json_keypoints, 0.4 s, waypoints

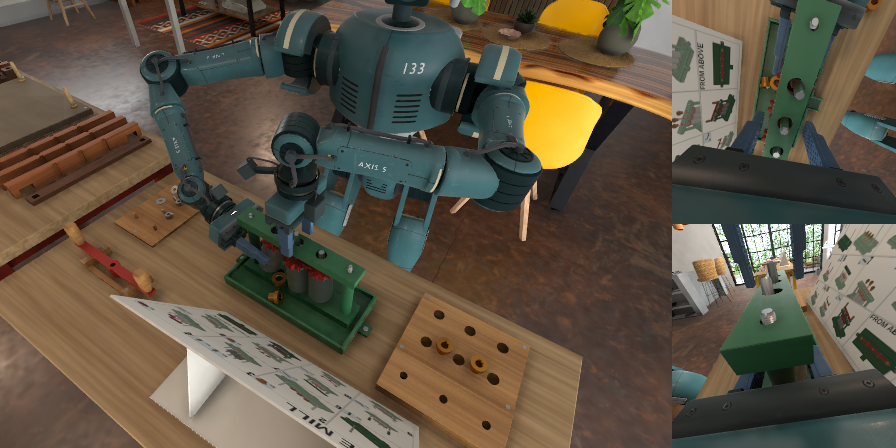R 444 -96 901, 17 96 -24, 98 -16 7, 47. L 456 -31 980, 0 -3 -100, -99 15 -1, 54. Base. Camera 846 181 1475, -66 -24 -72, -38 92 5
{"right": {"points": [423.2, -210.8, 929.8, 410.8, -90.8, 898.5, 477.1, -101.5, 903.5]}, "left": {"points": [455.7, -27.6, 1099.7, 419.0, -25.8, 979.6, 492.5, -36.6, 980.0]}, "base": [0.0, 0.0, 0.000]}

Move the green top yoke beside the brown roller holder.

{"right": {"points": [425.7, -211.7, 929.4, 417.6, -92.3, 899.5, 474.1, -101.4, 902.6]}, "left": {"points": [451.5, -26.3, 1088.4, 418.1, -25.4, 967.3, 491.4, -37.3, 969.7]}, "base": [-0.1, -0.2, 0.000]}
